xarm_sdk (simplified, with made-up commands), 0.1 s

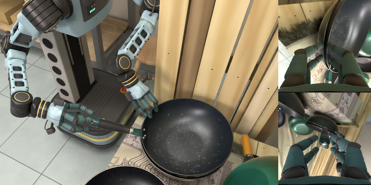R 284 -375 157, 88 35 -33, -46 80 -37, 32, tips 19 -24 131, 19 24 131, -19 24 131, -19 -24 131. L 449 -206 99, 64 -12 -76, 72 -24 65, 5, tips 19 9 130, 19 -11 130, -19 -10 130, -19 10 131. Camera 659 -741 860, -29 60 -75, 90 44 0
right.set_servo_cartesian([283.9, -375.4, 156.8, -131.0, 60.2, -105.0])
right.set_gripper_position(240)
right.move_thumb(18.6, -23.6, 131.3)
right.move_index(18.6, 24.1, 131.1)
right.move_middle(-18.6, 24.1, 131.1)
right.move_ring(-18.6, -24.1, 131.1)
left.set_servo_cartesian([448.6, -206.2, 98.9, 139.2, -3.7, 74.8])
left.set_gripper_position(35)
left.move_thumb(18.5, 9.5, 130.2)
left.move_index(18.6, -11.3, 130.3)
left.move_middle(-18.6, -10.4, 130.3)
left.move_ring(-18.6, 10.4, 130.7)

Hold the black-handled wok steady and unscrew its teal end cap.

right.set_servo_cartesian([296.1, -369.9, 151.5, -130.5, 60.5, -104.8])
right.set_gripper_position(174)
right.move_thumb(18.6, -18.7, 131.3)
right.move_index(18.6, 19.2, 131.1)
right.move_middle(-18.6, 19.2, 131.1)
right.move_ring(-18.6, -19.2, 131.1)
left.set_servo_cartesian([448.3, -206.2, 100.5, 138.8, -3.7, 74.8])
left.set_gripper_position(0)
left.move_thumb(18.5, -3.2, 123.8)
left.move_index(18.6, 9.1, 120.5)
left.move_middle(-18.6, 10.4, 119.5)
left.move_ring(-18.6, -10.4, 120.0)
